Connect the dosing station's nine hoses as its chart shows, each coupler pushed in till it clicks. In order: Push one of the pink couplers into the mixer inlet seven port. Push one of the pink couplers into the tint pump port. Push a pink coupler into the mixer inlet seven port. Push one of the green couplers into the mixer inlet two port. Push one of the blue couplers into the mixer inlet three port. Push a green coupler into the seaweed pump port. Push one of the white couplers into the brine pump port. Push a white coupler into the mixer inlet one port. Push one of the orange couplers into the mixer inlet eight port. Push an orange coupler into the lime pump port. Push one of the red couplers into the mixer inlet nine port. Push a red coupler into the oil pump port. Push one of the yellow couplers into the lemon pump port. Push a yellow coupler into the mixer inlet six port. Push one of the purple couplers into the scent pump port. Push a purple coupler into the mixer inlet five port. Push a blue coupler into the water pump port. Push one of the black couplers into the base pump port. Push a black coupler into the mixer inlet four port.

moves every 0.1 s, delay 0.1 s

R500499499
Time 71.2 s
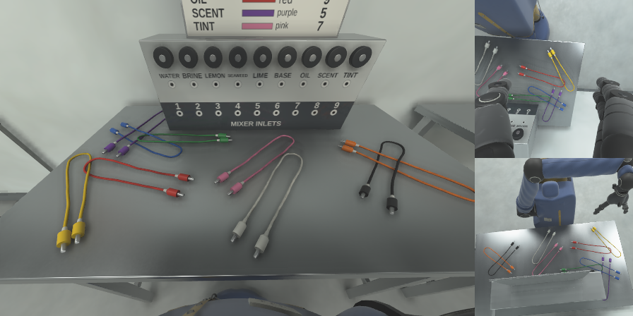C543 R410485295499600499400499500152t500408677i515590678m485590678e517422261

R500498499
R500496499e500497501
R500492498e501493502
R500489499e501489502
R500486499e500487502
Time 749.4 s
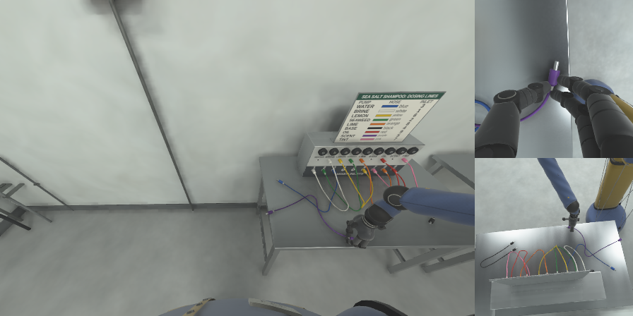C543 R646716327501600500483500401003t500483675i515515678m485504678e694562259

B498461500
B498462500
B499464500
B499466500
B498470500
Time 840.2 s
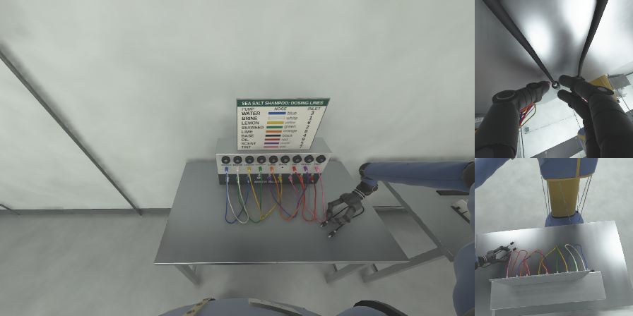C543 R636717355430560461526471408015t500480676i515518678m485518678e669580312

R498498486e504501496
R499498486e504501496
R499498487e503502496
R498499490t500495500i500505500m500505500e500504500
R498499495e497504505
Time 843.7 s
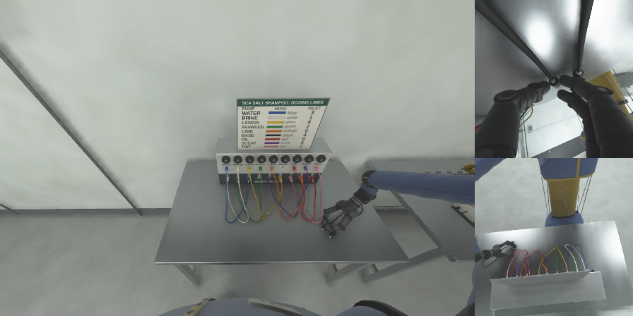C543 R625717346428560465522471407011t500483677i515518678m485516678e678579298

Rt500499500m500495500
Rm500495500
Rm500495500
Rm500494500
Rm500494500
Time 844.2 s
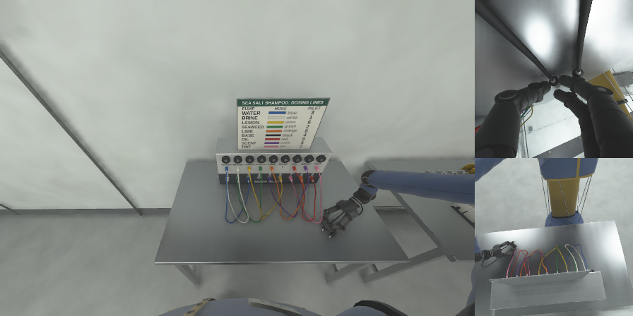C543 R625717346428560464522470407008t500483676i515518678m485510678e678579299

Rt500501500m500497500
Rt500510496i500492497m500493496
Rt500520491i500484494m500487492
Rt500526487i500478491m500482490
Rt500523488m500487493
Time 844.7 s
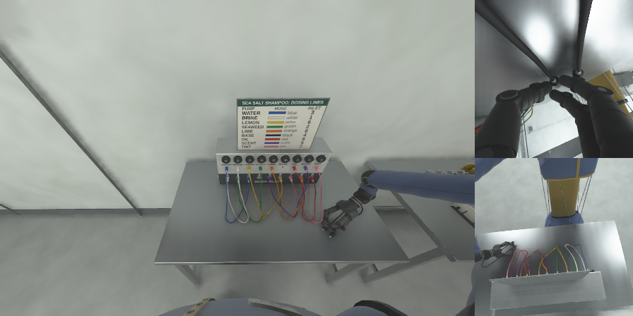C543 R625717346428560464521470407000t500487675i515518678m485500675e678579299

Rt500517492i500482493m500492496
Rt500512494i500486495m500496498
Rt500519490i500480492m500491495
Rt500521489i500478492m500489494
R500499497t500522489
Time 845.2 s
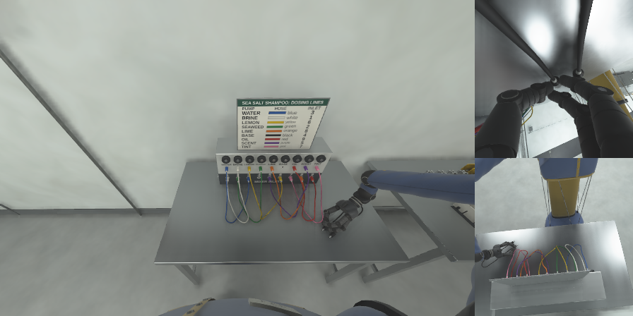C543 R625717346428560464521470407000t500488675i515518678m485498674e678579299

R500495496i500478491m500489494
R501489496
R501481496t500517492i500481493m500492496
R500478496t500511495i500485495m500496498
R499480496t500508497i500488496m500499500
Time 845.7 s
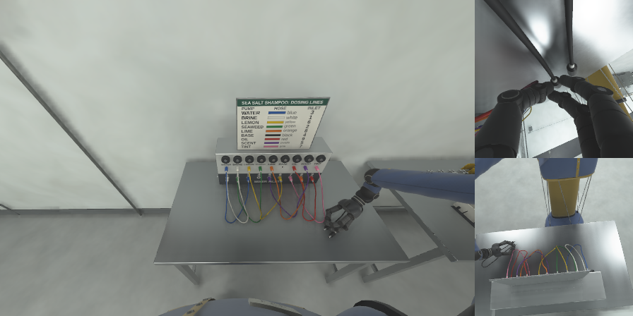C543 R625712344429560465521471407000t500489675i515519678m485498674e680577295

R499487497
hold
hold
hold
hold
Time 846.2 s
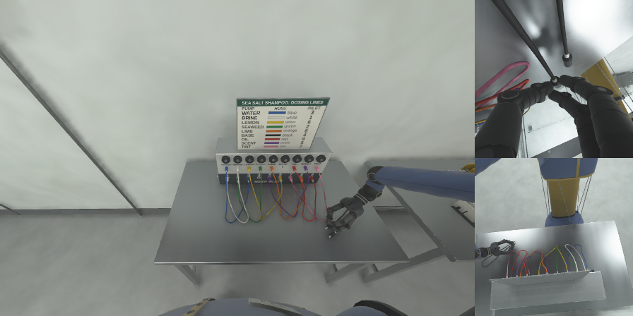C543 R625708344428560465521471407000t500488675i515519679m485499675e682574293

hold
R493493498500501500500
R486487497500504500500
R479481496500508500500
R473476495500512500500t500511495i500486495m500496498
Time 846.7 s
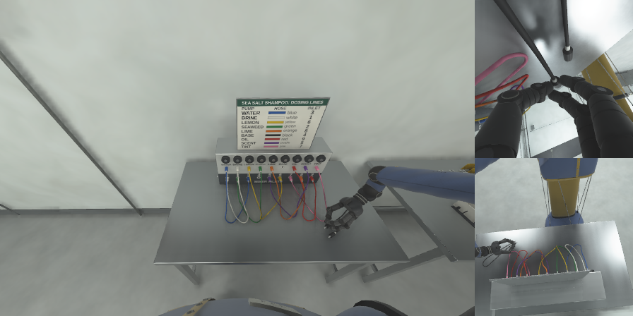C543 R622705343427560467518470406000t500488675i515519679m485499675e683573289

R472476495501516500500
R473478495501518500500t500513494i500484494m500494497
R475479496501519500500t500516492i500482493m500492496
R476480498501520501500t500518491i500480492m500491495
R477481498501520501500t500520489i500478491m500489494
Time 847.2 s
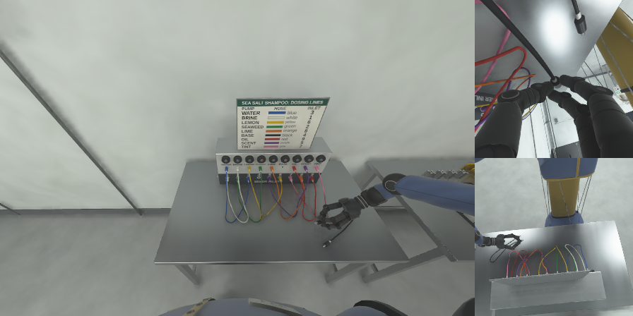C543 R606692343421561493486471405000t500488675i515519678m485498675e693568262

R477482497501520501500t500522488i500476490m500488493
R478483498501520500500
R479483498501519500500
R479483500501519501500
R480484502501520501500
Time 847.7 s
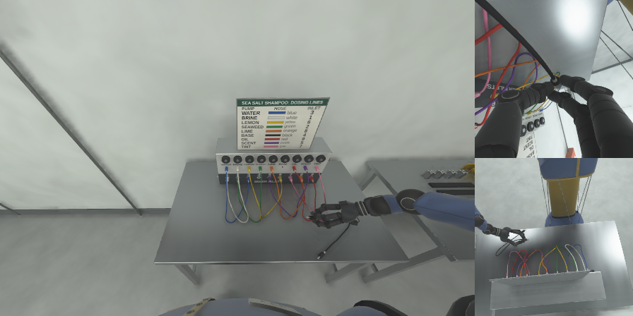C543 R596685343423561518457471414000t500489675i515518678m485498674e696563248

R481486504501520500500
R482486506501519500500
R482487509501519500500
R483488511501519500500
R484489514501519500500
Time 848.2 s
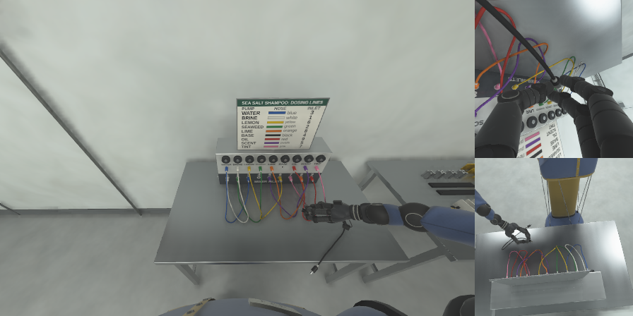C543 R586677349436561546428472437000t500489675i515518678m485498674e696560241

R485489517501519499500
R486490520501519499500
R487492522501519500500
R489493524501519500500
R489492526501519499500e496512529
